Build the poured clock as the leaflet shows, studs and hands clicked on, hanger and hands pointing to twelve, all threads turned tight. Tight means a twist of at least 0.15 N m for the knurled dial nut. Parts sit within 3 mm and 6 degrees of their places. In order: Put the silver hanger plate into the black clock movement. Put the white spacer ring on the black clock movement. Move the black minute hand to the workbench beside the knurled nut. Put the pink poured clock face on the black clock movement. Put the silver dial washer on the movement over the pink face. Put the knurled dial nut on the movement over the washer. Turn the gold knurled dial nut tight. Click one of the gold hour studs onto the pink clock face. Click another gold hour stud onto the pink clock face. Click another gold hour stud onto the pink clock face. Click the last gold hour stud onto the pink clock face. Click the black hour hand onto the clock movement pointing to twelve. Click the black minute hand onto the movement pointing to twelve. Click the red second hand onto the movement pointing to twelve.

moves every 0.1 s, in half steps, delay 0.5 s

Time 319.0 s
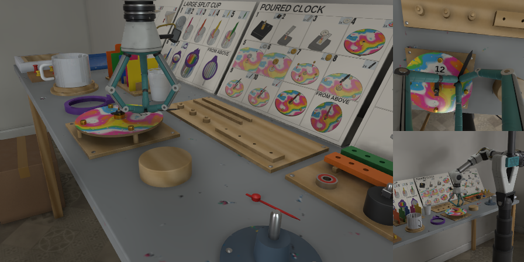C523 R473560412500600500519500402007t500492666i508504667m490506667e507444343

R488500504
hold
hold
hold
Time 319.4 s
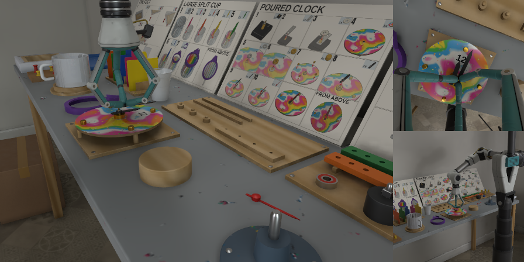C523 R462559417500600500538500408007t500492666i508504667m490506667e502443350

hold
R496502499500504500500
R495504497500508500500
R495506497
R496508499
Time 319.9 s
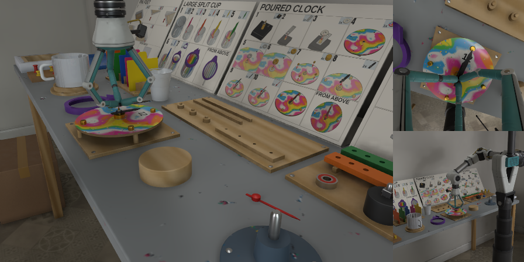C523 R461559417500600500540500408007t500492666i508504667m490506667e502444351

R496508501
R496508501
R498498500
hold
hold
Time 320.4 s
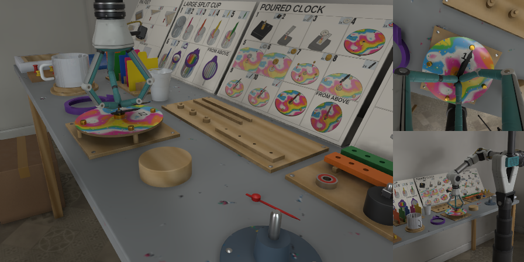C523 R461560417500600500537500407007t500492666i508504667m490506667e502444351

Rt500508495i490496494
hold
hold
hold
